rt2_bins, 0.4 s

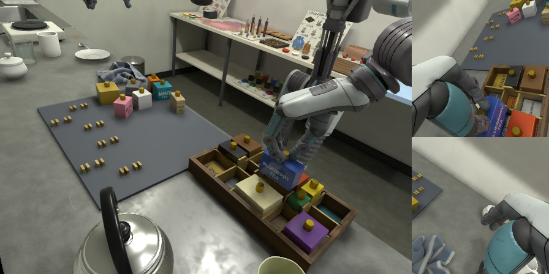R 591 -572 1163, 0 0 -100, 100 0 0, 119, tips 21 -14 152, 30 130 154, 6 130 155. L 613 287 1038, 2 -1 -100, -71 71 -2, 7, tips 22 -44 153, 34 -71 155, 9 -71 154. Base. Camera 1029 478 1339, -57 -59 -56, -76 64 10

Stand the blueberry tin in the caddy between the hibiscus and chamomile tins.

0 128 128 128 128 128 128 0 128 128 128 128 128 128 128 128 128 128 128 126 128 128 128 255 128 129 128 128 128 128 128 128 128 128 128 128
